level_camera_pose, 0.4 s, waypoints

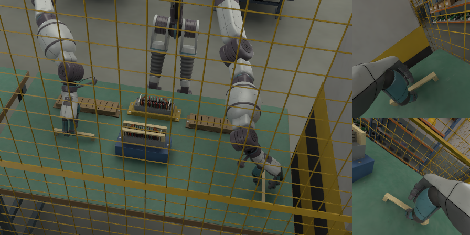R -371 1359 1239, -1 100 -4, -11 -4 -99, 29, tips 22 34 153, 29 82 154, 6 83 155. L 444 1378 997, 4 100 -1, -98 4 19, 30, tips 21 -33 153, 30 -83 154, 6 -84 154. Base. Camera 1420, 4 71 70, 100 -6 0
R407840560499600496489496401029t500500500i500500500m500500500 L611844499504600499402504519030t500500500i500500500m500500500 B500500500

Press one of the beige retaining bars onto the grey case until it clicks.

R407845560499600495489495401030t500499500i500501500 L611845499504600499402504519030
